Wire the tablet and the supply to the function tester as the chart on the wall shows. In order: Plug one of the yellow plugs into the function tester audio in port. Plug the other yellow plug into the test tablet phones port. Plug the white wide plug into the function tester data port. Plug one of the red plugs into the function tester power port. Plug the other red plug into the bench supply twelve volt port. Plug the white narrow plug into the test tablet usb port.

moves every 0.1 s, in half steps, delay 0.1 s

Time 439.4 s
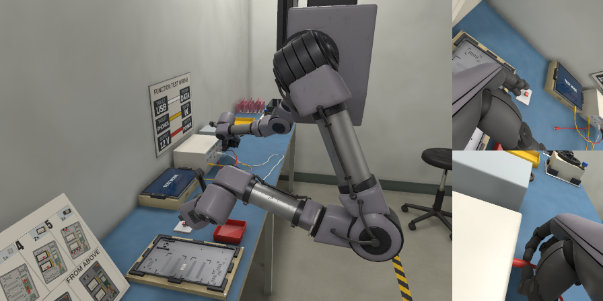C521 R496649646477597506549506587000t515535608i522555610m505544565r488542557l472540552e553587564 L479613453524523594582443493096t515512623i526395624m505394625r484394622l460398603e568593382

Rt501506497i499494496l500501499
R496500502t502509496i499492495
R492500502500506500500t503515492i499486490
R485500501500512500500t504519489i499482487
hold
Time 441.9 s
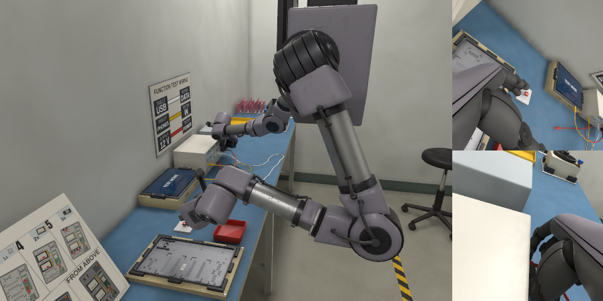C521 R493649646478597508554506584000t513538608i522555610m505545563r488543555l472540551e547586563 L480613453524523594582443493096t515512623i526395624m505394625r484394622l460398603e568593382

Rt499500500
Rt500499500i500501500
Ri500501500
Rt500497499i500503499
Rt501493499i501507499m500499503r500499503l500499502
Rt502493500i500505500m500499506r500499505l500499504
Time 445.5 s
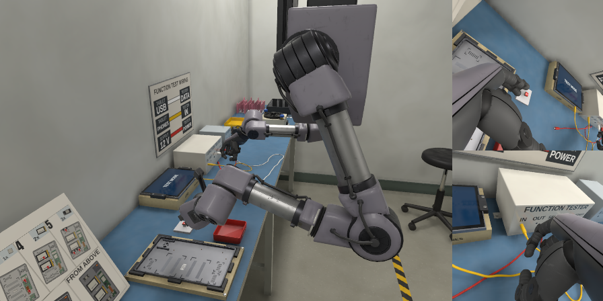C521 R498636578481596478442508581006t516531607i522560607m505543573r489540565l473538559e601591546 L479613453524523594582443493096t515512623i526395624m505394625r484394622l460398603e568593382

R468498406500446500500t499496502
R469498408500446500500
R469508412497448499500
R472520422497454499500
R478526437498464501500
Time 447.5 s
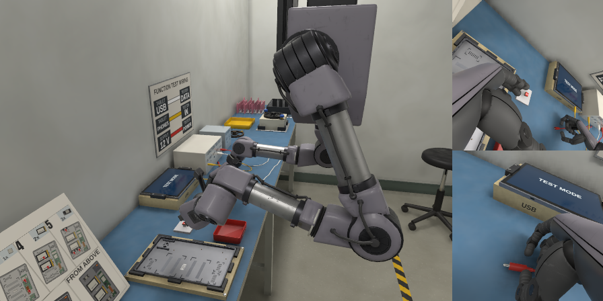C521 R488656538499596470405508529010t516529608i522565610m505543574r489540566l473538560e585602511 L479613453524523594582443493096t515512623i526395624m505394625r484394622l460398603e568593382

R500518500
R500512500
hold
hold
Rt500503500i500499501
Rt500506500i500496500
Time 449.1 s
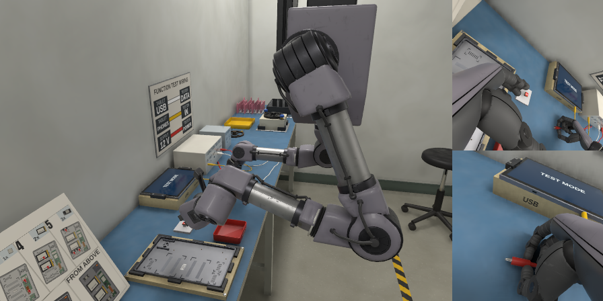C521 R488660538499596471405508529000t516535608i522557609m505543574r489540566l473538559e585602511 L479613453524523594582443493096t515512623i526395624m505394625r484394622l460398603e568593382

Rt501505498m500500497r500500497
Rm500500497r500500497l500500498
Ri500495498m500500497r500500497l500500498
Rm500500497r500500497l500500498
Rm500500497r500501497l500501498
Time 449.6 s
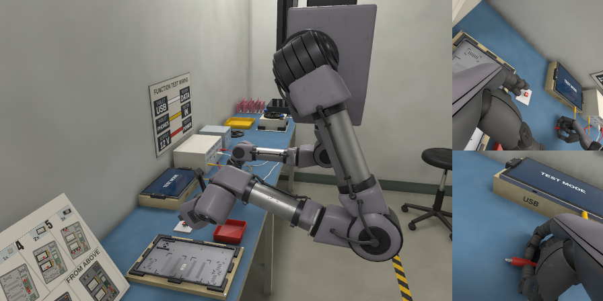C521 R488660538499596471405508529000t516536607i522556608m505543569r489540561l473538555e585602511 L479613453524523594582443493096t515512623i526395624m505394625r484394622l460398603e568593382

R502500499t501506498i500494498m500500497r500501497l500501498
R502494499t501507498m500500497l500501498
R502486499t501506498m500501498r500501498l500501498
R500480500t501503499i500497498m500501498
R498472501t501502499i500497499m500501500r500501500
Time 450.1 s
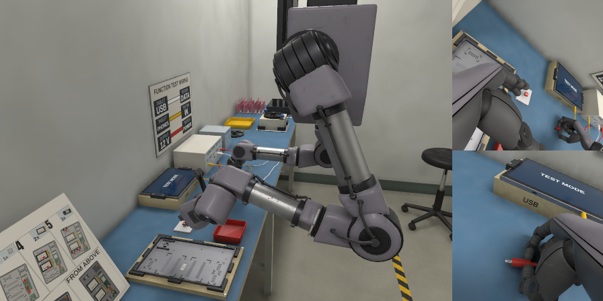C521 R489658538499596471405508529000t515537608i522556609m505544564r488542557l473539552e585602511 L479613453524523594582443493096t515512623i526395624m505394625r484394622l460398603e568593382

R499454503
R502440508500502500500m500500501r500500501l500500501
R509450525500512500500t501503499i500497498m500500501r500500501
R514470544500522500500
R524486562500528500500
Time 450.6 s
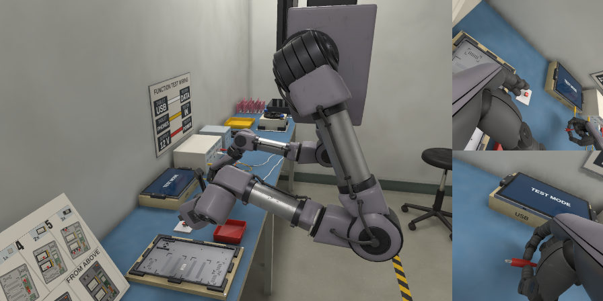C521 R489646540498596471406508533000t515536608i522556609m505545564r488542557l472539552e587601513 L479613453524523594582443493096t515512623i526395624m505394625r484394622l460398603e568593382

R528494574500532500500
R529498575500534500500
R529500575500536500500
R528500574500534500500
R529500575500536500500t501504498i500496498
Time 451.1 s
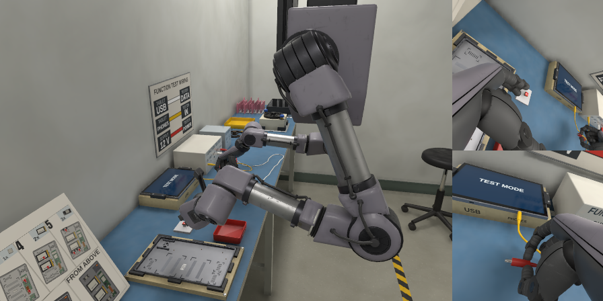C521 R496644559489595472420508559000t515536608i522556609m505545564r488542557l472539552e598597529 L479613453524523594582443493096t515512623i526395624m505394625r484394622l460398603e568593382

R528498578503536501500t501503499i500497499
R529500575502534499500i500497498
R528500574500534500500t501504498i500496497
R529498575500536500500i500497498m500500499r500500499l500500499
R529498575502536499500t501503499
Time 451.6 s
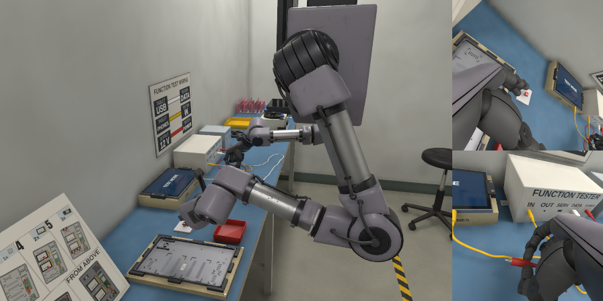C521 R503644580481595477443508582000t516536608i522556609m505545564r488542557l472539552e605589546 L479613453524523594582443493096t515512623i526395624m505394625r484394622l460398603e568593382

R526500575503536501500t500503499m500500501r500500501l500501500
R527500576503536501500m500500501r500500501l500500501
R529500575500534500500
R528498574500534500500
R528498574502536499500t501503499
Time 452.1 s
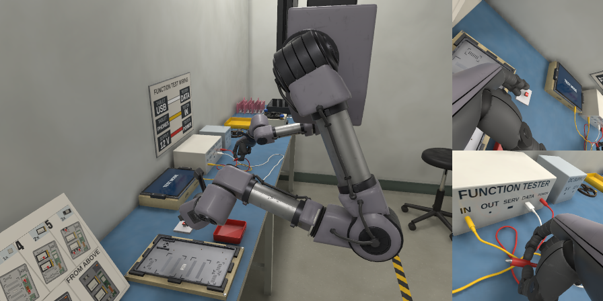C521 R511644601474595485473508596000t515536608i522556609m505545565r488542557l472540552e607581559 L479613453524523594582443493096t515512623i526395624m505394625r484394622l460398603e568593382

R527498572502536499500
R527498572500534500500
R528500574500534500500
R527500576502534499500
R526498575502534499500t501504499
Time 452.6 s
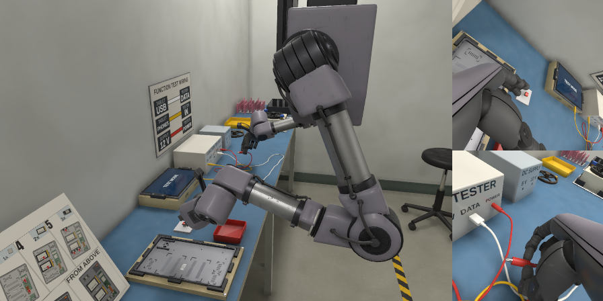C521 R518644622471595494507508599000t515536608i522556609m505545565r488542557l472539553e605575568 L479613453524523594582443493096t515512623i526395624m505394625r484394622l460398603e568593382

R528498574502536499500t501503499
R527498572500534500500t501504498i500496498
R526498575500534500500
R526498575502534499500t500503499i500497499
R524498567501532497500t500504498i499496498
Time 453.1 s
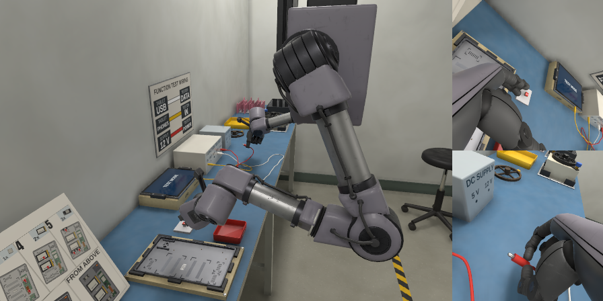C521 R525643643470595504538509592000t516536608i522556609m505545565r488542557l472539553e598574574 L479613453524523594582443493096t515512623i526395624m505394625r484394622l460398603e568593382

R514500540501520497500t501505498i500495497m500500499r500500499l500500499
R505500513502508499500t501506498i499494497l500501499
Rt501505498i500495497m500500498l500501499
Rt501503499i500497498m500500499
Rm500500501
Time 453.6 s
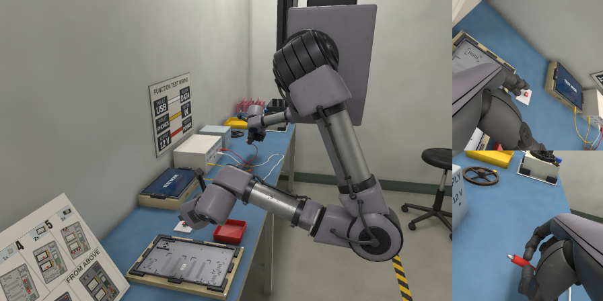C521 R529643652472596509552508585000t515536608i522556609m505545564r488542557l472540552e592575576 L479613453524523594582443493096t515512623i526395624m505394625r484394622l460398603e568593382

Rr500500501l500499501 B502495500
B506482501
B511467501
B515455501
B517450501
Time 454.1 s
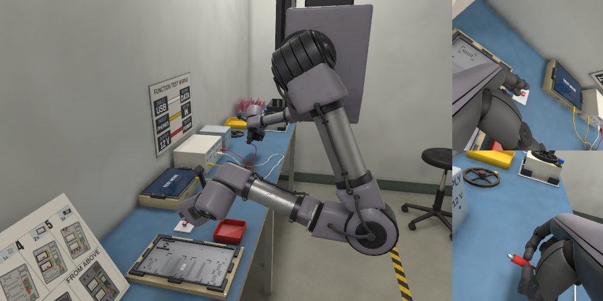C521 R528644659472596509552508585000t516536608i522556609m505545564r488542557l472539552e591575583 L479613459524523594582443493096t515512623i526395624m505394625r484394622l460398603e568593389

B516453502
B513462501
B509475501
hold
hold
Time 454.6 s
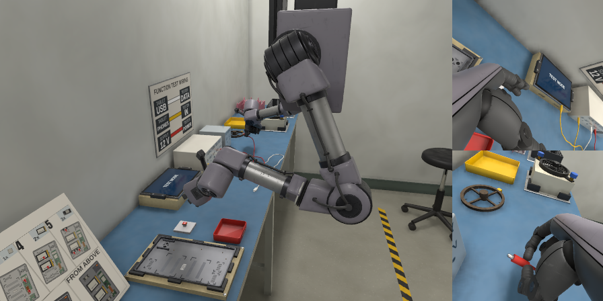C521 R527643684472596509552507585000t516536608i522556609m505545564r488542558l472539552e590575607 L478613485524523594582443493096t515512623i526395624m505394625r484394622l460398603e567593413

hold
hold
hold
hold
hold
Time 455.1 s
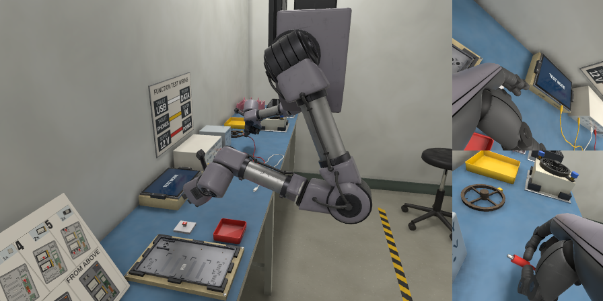C521 R526643683472596509552508585000t516536608i522556609m505545564r488542558l472539552e589575607 L478613484523523594582443493096t515512623i526395624m505394625r484394622l460398603e567593413

R478514509497490490500
R453526518491480480500
R437530518491476478500t501504499i500495498
R443528517491478480500t501505498i500495497
R463518511495486487500i500494497m500500499r500500499l500501499
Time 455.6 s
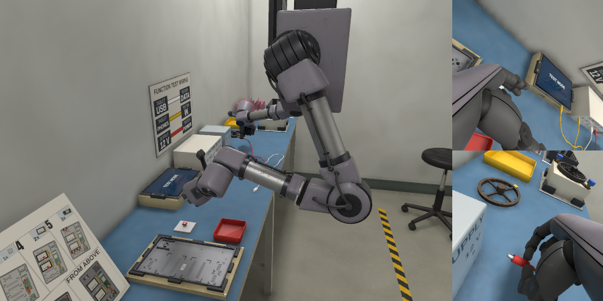C521 R518648686482598501542507591000t516536608i522556609m505545564r488542558l472539552e573581604 L478613484523523594582443494096t515512623i526395624m505394625r484394622l460398603e567593413

R476506506t501507497i500493496
R489502501501500497500t501506498i500494497
Rt501503499i500496498
hold
Rm500500501r500500501l500499501
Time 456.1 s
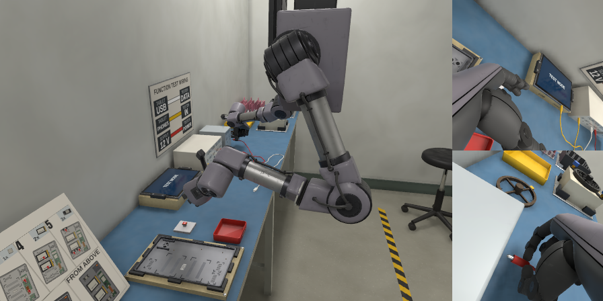C521 R513650687489599498537506593000t516536609i522556610m505545564r488542557l472540551e561582603 L478613484523523594582443493096t515512623i526395624m505394625r484394622l460398603e567593413

hold
hold
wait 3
R496496502498504492500
R494494501496506484500
R491494500496506484500t500504498
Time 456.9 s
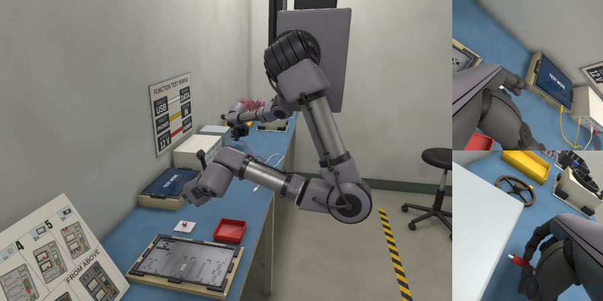C521 R513650688491600497538506592000t516536609i522556610m505545564r488542558l472539552e559582603 L478613484524523594582443493096t515512623i526395624m505394625r484394622l460398603e567593413

R496498500497504490500t500503498
hold
R502500499m500500501
hold
hold
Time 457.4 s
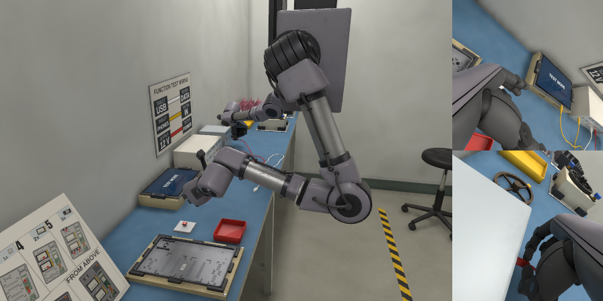C521 R512649687498600495541505591000t515536608i522556610m505545565r488542558l472539552e552581603 L478613484523523594582443493096t515512623i526395624m505394625r484394622l460398603e567593413

hold
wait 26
R497500504
R496500505
R493500504
R492500502
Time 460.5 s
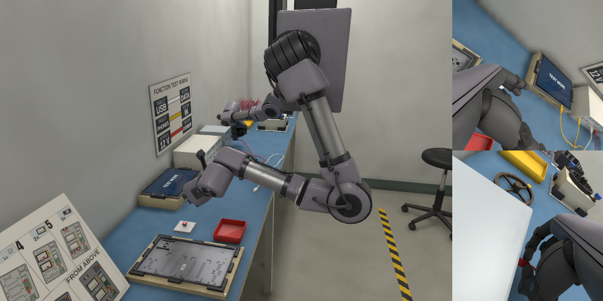C521 R512649688498600495541505591000t515536608i522556610m505545565r488542558l472539552e551580603 L478613484523523594582443493096t515512623i526395624m505394625r484394622l460398603e567593413

R492500502
R493500504
R494498501
R493496499
R494498501
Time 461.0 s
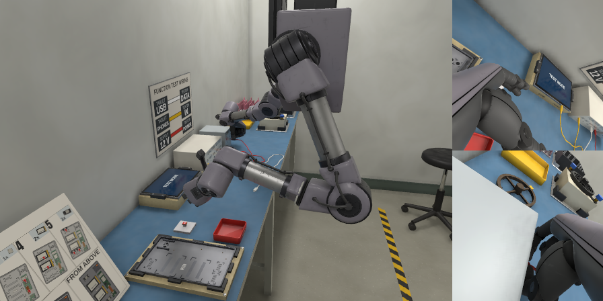C521 R510649689498600495541505591000t515536608i522556610m505545565r488542558l472539552e548579603 L478613484523523594582443493096t515512623i526395624m505394625r484394622l460398603e567593413

hold
Rt502504499i500495496
Rm500500499
hold
Rt502504499i500496498
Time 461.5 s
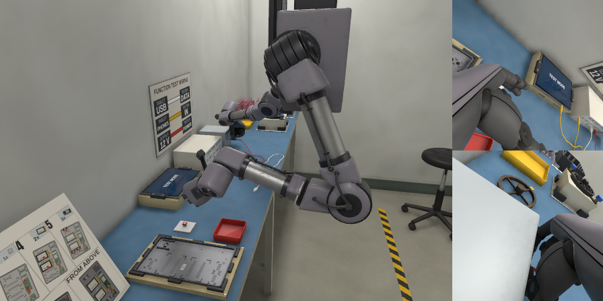C521 R509649689498600496541505591000t515535609i522555609m505545565r488542558l472539552e547579603 L478613484523523594582443493096t515512623i526395624m505394625r484394622l460398603e567593413

hold
R497500499502502504500t502507497i499494497
R497500499505506509500t502510496i499491495
R496500500505510513500t502510495m500500499r500500499l500501499
R496500500505510513500i499490494
